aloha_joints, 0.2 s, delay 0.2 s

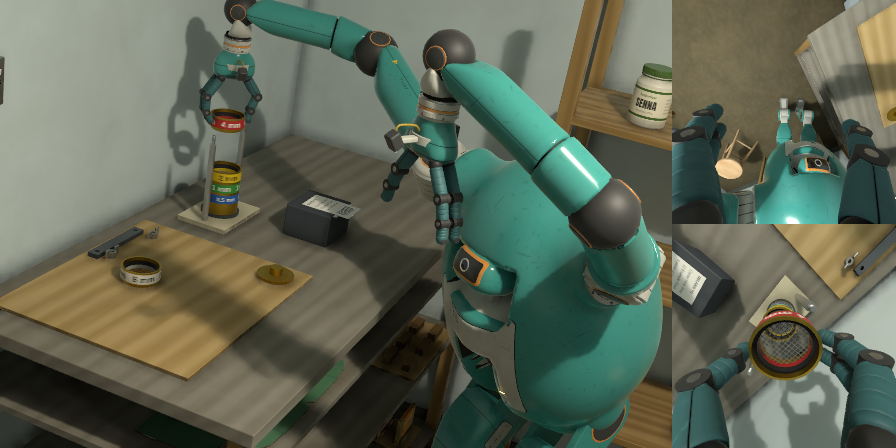R joints 76 126 -68 62 118 -94 -27, 266 -738 1048, -1 -1 -100, 98 -21 0, 69, tips 0 -43 146, 12 43 147, -12 43 147. L joints 140 60 -67 90 -57 115 -18, 423 121 1205, 0 0 -100, 0 -100 0, 126, tips 0 75 145, 12 -74 147, -12 -74 147. Torso joints 411. Base. Camera 1378 1222 1774, -55 -74 -39, -83 53 15
[2.444, 1.048, -1.162, 1.571, -0.993, 2.006, -0.320, 1.00, 0.000, 0.075, 0.145, 0.012, -0.074, 0.147, -0.012, -0.074, 0.147, 1.321, 2.200, -1.182, 1.081, 2.052, -1.646, -0.469, 0.55, 0.000, -0.043, 0.146, 0.012, 0.043, 0.147, -0.012, 0.043, 0.147, 0.411, 0.000, 0.000, 0.000]

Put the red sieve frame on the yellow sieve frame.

[2.445, 1.048, -1.162, 1.571, -0.993, 2.007, -0.319, 1.00, 0.000, 0.075, 0.145, 0.012, -0.074, 0.147, -0.012, -0.074, 0.147, 1.328, 2.212, -1.416, 1.165, 2.148, -1.433, -0.510, 0.43, 0.000, -0.027, 0.143, 0.012, 0.029, 0.146, -0.012, 0.030, 0.146, 0.411, 0.000, 0.000, 0.000]
